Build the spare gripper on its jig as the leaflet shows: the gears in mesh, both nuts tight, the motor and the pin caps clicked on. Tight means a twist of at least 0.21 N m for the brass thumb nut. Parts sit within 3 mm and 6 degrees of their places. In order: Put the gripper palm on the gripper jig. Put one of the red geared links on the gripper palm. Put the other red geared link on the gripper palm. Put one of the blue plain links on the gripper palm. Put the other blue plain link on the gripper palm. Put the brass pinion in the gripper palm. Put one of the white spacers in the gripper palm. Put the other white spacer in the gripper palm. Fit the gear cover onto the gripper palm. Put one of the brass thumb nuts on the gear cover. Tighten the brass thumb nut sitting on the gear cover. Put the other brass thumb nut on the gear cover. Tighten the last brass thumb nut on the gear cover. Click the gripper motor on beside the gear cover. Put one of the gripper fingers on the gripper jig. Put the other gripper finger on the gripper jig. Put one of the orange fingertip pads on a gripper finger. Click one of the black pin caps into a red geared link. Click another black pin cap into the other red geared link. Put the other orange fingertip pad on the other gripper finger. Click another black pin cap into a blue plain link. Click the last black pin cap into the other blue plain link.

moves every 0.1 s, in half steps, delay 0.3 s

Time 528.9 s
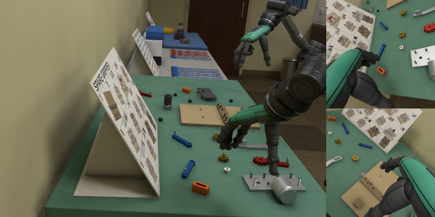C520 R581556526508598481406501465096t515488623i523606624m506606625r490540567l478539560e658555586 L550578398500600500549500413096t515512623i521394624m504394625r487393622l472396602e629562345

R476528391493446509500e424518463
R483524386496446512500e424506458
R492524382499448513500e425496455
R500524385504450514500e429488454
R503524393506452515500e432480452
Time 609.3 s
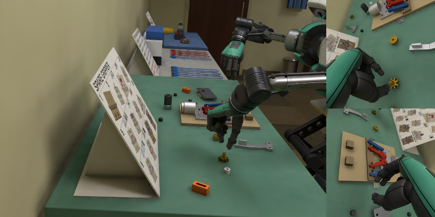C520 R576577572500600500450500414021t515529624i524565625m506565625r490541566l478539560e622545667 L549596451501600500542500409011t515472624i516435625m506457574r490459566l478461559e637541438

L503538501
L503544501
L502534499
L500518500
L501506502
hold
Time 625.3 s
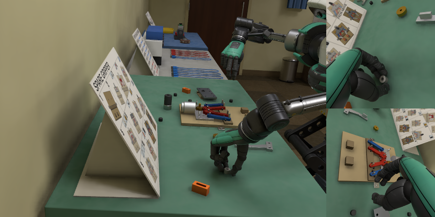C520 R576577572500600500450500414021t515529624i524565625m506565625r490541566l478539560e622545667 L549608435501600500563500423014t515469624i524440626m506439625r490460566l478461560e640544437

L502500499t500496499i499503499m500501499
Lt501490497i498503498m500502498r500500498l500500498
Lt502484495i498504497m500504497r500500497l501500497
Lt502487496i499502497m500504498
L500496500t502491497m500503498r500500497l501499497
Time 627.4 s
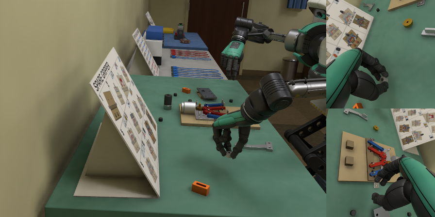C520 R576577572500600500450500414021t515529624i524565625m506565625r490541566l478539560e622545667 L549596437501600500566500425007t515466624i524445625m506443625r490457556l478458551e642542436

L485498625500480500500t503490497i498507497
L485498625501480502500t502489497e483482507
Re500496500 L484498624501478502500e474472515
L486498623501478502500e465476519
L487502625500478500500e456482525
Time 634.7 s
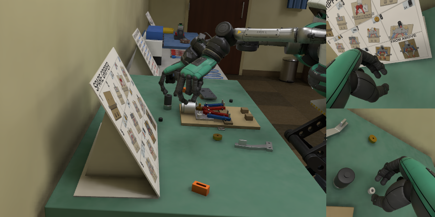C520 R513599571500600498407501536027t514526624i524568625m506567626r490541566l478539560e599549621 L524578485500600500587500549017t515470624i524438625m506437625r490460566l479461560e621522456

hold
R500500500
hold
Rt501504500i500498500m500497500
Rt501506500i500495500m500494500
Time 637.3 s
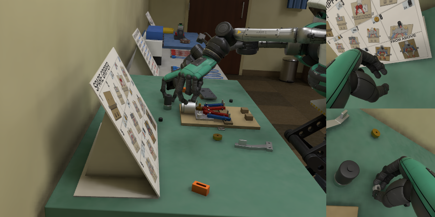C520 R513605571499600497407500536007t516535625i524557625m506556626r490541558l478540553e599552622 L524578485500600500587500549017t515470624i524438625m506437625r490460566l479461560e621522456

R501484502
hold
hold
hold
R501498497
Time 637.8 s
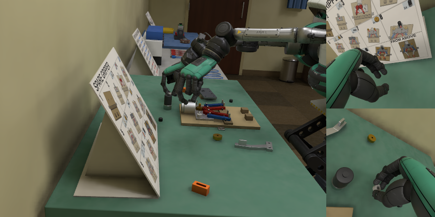C520 R513599571499600497407500536007t516535625i524557626m506556626r490542557l478541551e599550622 L524578485500600500587500549017t515470624i524438625m506437625r490460566l479461560e621522456

R501496497
R507486495
R516476487e501482502
R539474469
R560480451
R574486439
R579488435499498498500t500512496i499495498r500501499
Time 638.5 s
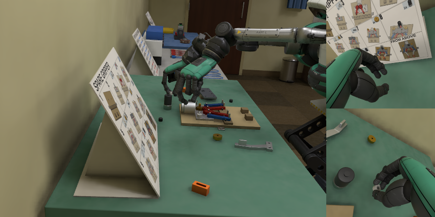C520 R514596570499600497407500536007t516535625i524557626m506556626r490542557l478541551e599548622 L524578485500600500587500549017t515470624i524438625m506437625r490460566l479461560e621522456

R574492439t500513496i498494498m500494497e499492487
R561496449499500498500m500493497e498492484
R542504465
R526510478t499509497i499495498m500495498
R511506491
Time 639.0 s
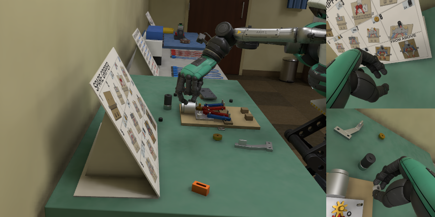C520 R532592555499600497407500536006t516535625i524557625m506556626r490543556l478541551e599546621 L524578485500600500587500549017t515470624i524438625m506437625r490460566l479461560e621522456

Rm499495498
Ri500496499
hold
R500500500
R501504502
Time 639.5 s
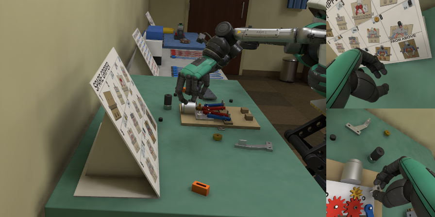C520 R538594550500600497407501536007t515535625i523557625m507556626r490543556l478541551e598546619 L524578485500600500587500549017t515470624i524438625m506437625r490460566l479461560e621523455

R501510502
R501510502
R500508500
R501504497
R503502497
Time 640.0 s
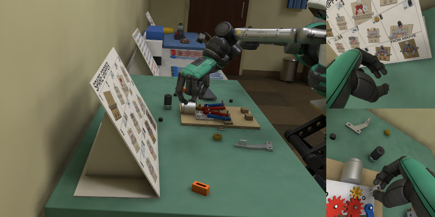C520 R538595550500600497407501536007t515535624i524557625m506557626r490543556l478541551e598547620 L524578485500600500587500549017t515470624i524438625m506437625r490460566l479461560e621523455

R504502500
hold
R501502502502500499500
R499502503t501510497i498495498m500494497
R498500501
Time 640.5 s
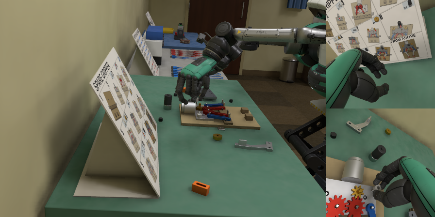C520 R539596550500600497407501536007t515535624i524557625m506557626r490543556l478541551e598547620 L524578485500600500587500549017t515470624i524438625m506437625r490460566l479461560e621523456

R497500499
R499502498t500509497m500495498
R502502499
hold
Ri499496498
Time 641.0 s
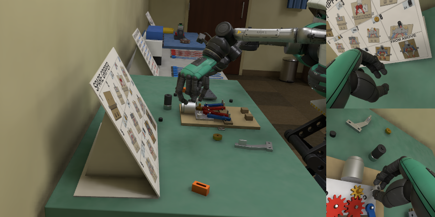C520 R538596550500600498407501536007t515535624i523557625m506556626r490543556l478541551e598547619 L524578485500600500587500549017t515470624i524438625m506437625r490460566l479461560e621523455

hold
hold
R500506500
R500512500
R500516500
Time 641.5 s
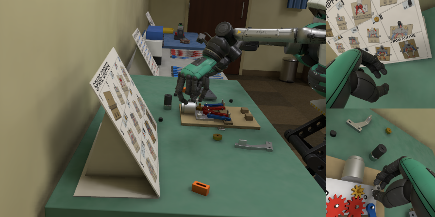C520 R538597550500600498407501536007t515535624i523557625m506556626r490543556l478541551e598548619 L524578485500600500587500549017t515470624i524438625m506437625r490460566l479461560e621523456

R500516500
R502516499
R502514499
R502510499
hold
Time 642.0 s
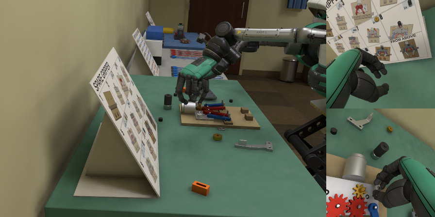C520 R538600550500600498407501536007t515535624i523558625m506556626r490543556l478541551e598549619 L524578485500600500587500549017t515470624i524438625m506437625r490460566l479461560e621523456

hold
Rt500505499i500498500m500497499
R500500500t500499500i500499500m500499500
Ri500501500m500501500 L500500500
Rt500499500i500502500m500502500
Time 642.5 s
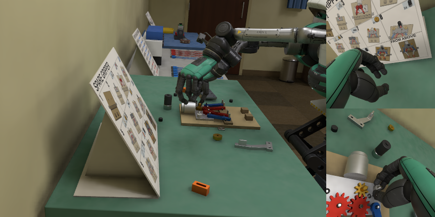C520 R538602550500600498407501536007t515535624i523557625m506556626r490543556l478541551e598550619 L524578485500600500587500549017t515470624i524438625m506437625r490460566l479461560e621523456

Rt500498500i500503500m500503500
Rt500497500i500503500m500504500
Rt500496500i500503500m500504500
Ri500501500
Rt500497500i500499500m500501500
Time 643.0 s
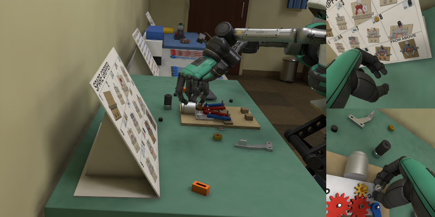C520 R538602550500600498407501536011t515533624i523560625m506558626r490543556l478541551e598550619 L524578485500600500587500549017t515470624i524438625m506437625r490460566l479461560e621523456

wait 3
R501498502
R501492502
R500480500t500501500
R502466499t500502500i500501500m500502500r500498503l500499501e500478500
R502450499i500502500r500497504l501498505
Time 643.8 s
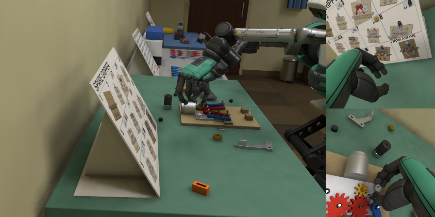C520 R538602550500600498407501536017t515529624i523561625m506561625r490543556l478541551e598550619 L524578485500600500587500549017t515470624i524438625m506437625r490460566l479461560e621523456

R500436500r500499505l500499504
R500438500r500499503l500499503
R500450500r500500502l500500502
R500468500r500500502
Rr500500502l501500502
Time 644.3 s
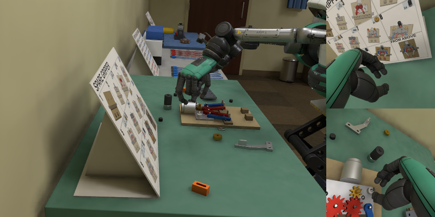C520 R539592550500600498407501536017t515530624i523562625m506563625r490541560l478540555e598545619 L524578485500600500587500549017t515470624i524438625m506437625r490460566l479461560e621523456

Rr500500502
Rr500500502l500500502
Rr500500502l500500502
Rt500499500i500503501
Rt499490502i500513503m500507501r500500503l501499501
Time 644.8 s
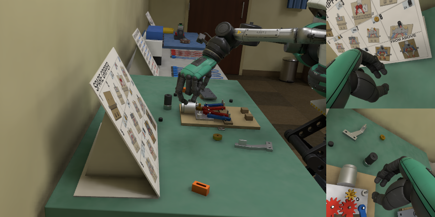C520 R538585550500600498407501536017t515530624i523563625m506563625r490541564l479539558e599542619 L524578485500600500587500549017t515470624i524438625m506437625r490460566l479461560e621523456

Rt499475502i500528502m500521502r499501527l502497513
Rt500464500i498532500m499532502r496526551l499509538
Rt501468497i497529496m498533499r497555551l495541547
Rm498522498r498563528l491566527
Rm499512498r501535507l492553505
Rt500497499i500504499r501517498l499523495
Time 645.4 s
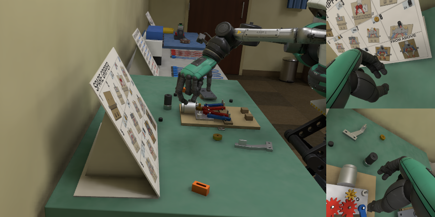C520 R538585550500600498407501536076t515501626i523595627m506589628r488551607l479540588e599542619 L524578485500600500587500549017t515470624i524438625m506437625r490460566l479461560e621523456

Rm500502499r500507498l501506497
R504496505499498503500t500505501i500495500m500495499r500499498l502496502
R509490516499492503500t500509501i500488501m500489500r500490499l500494503
R520494537500484504500i500493501m500488500r500488500l500496502
R533506562501472508500t500506500i500495500m500495500r500495500e519504598
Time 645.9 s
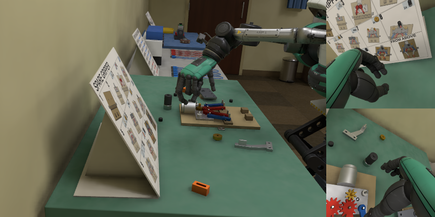C520 R538585550500600498407501536096t515488623i521605624m504606625r488605622l472600604e599542619 L524578485500600500587500549017t515470624i524438625m506437625r490460566l479461560e621523456

R545518581500464511500t499506500i500496500m500495500r500497500l500499501e535508626
R551522591501458513500t500504501i500498500m500499500e554512640
R550526589501458513500t500509501i500496500m500496500e565518629
R542526575502464510500t500502500i500499500m499500500e566518607
R531528554503474507500t500505500i500497500m500499500
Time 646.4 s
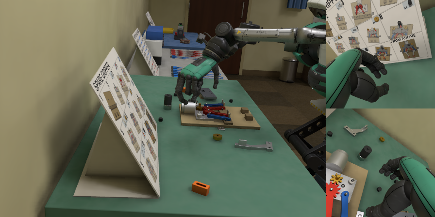C520 R546586564492600497401493514078t515500624i521592625m504594625r488593621l472595607e603543638 L524578485500600500587500549017t515470624i524438625m506437625r490460566l479461560e621523456

R519528529502484504500t500497499i500501500
R509524511501490502500
R503512503
hold
hold
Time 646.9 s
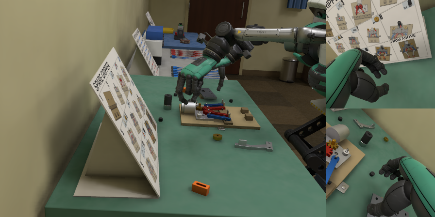C520 R554593579485599496402484489072t515504625i521591626m504592625r488592621l473592608e617547662 L524578485500600500587500549017t515470624i524438625m506437625r490460566l479461560e621522456

R481500497
R463506494500502500500
R463524494
R474542496
R488544498
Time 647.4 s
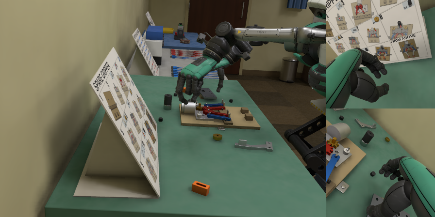C520 R552594579485599496402484488075t515502624i521591626m504592625r488592621l473592608e617548663 L524578485500600500587500549017t515470624i524438625m506437625r490460566l479461560e621522456

R498532501e498508496
R501516508
R499504513
R499502518
R497500519
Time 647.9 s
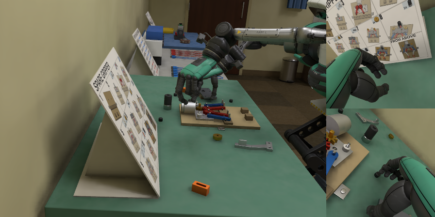C520 R547603578485599496402484489075t515502624i521591626m504592625r488592621l473592608e615552660 L524578485500600500587500549017t515470624i524438625m506437625r490460566l479461560e621522456

R497498519
R499500518
R499500518
R499498518
R499494509
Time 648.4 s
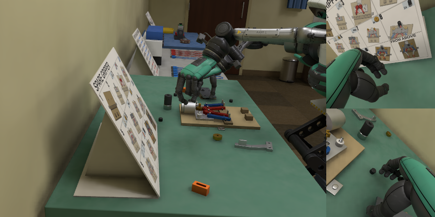C520 R546603583484599496402484489075t516502624i521591626m504592625r488592621l473592608e617552662 L524578485500600500587500549017t515470624i524438625m506437625r490460566l479461560e621522456

R500488500
R500474496499500498500
R502462504501500497500
R508460536501500493500
R515468572502500490500
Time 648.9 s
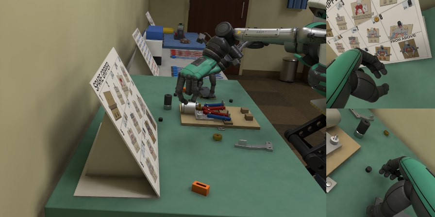C520 R546601585485599496402484489075t515502624i521591626m504592625r488592621l473592608e619551664 L524578485500600500587500549017t515470624i524438625m506437625r490460566l479461560e621522456

R519480598501500487500e561482553
R521494606501500487500e567488550
R519504596501500487500e563496543
R515510578502500488500
R511518552501500493500
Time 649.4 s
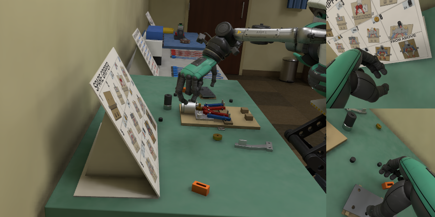C520 R550594600492600497401492489075t515502624i521591626m504592625r488592621l473592608e627547672 L524578485500600500587500549017t515470624i524438625m506437625r490460566l479461560e621522456

R505524528502500495500
R502518510
hold
hold
R500498500
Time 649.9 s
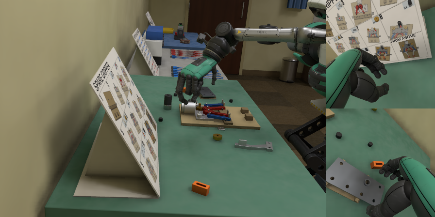C520 R553598615499600498401499488075t515502624i521591626m504592625r488592621l473592608e638548679 L524578485500600500587500549017t515470624i524438625m506437625r490460566l479461560e621522456

R500500500
R501512497498498501500
R503526497
R504530498
R502524499
R499512498
